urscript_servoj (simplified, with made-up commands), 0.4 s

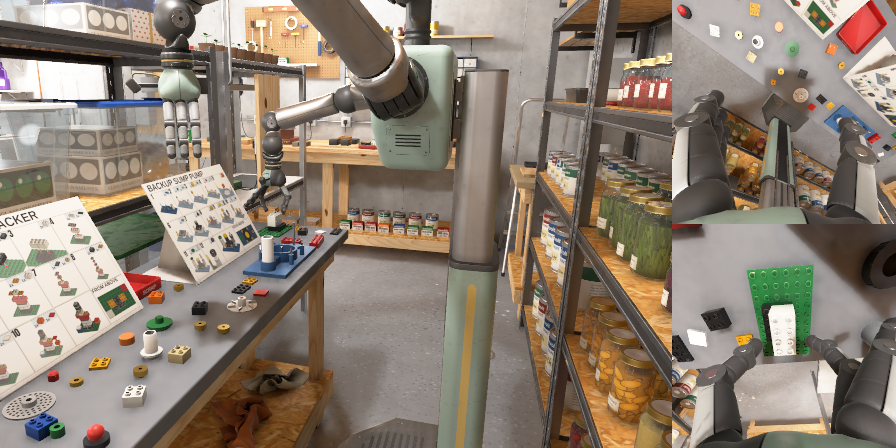R joints 85 46 -104 65 -73 3 112, 600 -412 89, 0 -1 -100, 100 -2 0, 50, tips 0 -35 146, 23 102 129, 0 33 148, -23 102 129. L joints 154 53 -143 108 -84 33 -107, 464 387 398, 0 -1 -100, 54 -84 0, 126, tips 0 76 145, 23 -74 147, 0 -74 147, -23 -74 147. Torso joints 820. Base. Camera -94 1280 502, 25 -93 -25, -96 -26 1
right: servoj([1.4817, 0.7997, -1.8147, 1.1404, -1.2692, 0.0589, 1.9526])
right: rq_move(153)
right: set_thumb([0.000, -0.035, 0.146])
right: set_index([0.023, 0.102, 0.129])
right: set_middle([0.000, 0.033, 0.148])
right: set_ring([-0.023, 0.102, 0.129])
left: servoj([2.6836, 0.9269, -2.4876, 1.8850, -1.4641, 0.5721, -1.8715])
left: rq_move(0)
left: set_thumb([0.000, 0.076, 0.145])
left: set_index([0.023, -0.074, 0.147])
left: set_middle([0.000, -0.074, 0.147])
left: set_ring([-0.023, -0.074, 0.147])
set_torso([0.820])
set_base([0.000, 0.000, 0.0000])

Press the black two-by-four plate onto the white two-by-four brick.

right: rq_move(0)
right: set_thumb([0.000, -0.075, 0.145])
right: set_index([0.023, 0.102, 0.130])
right: set_middle([0.000, 0.074, 0.147])
set_base([0.000, 0.000, 0.0001])
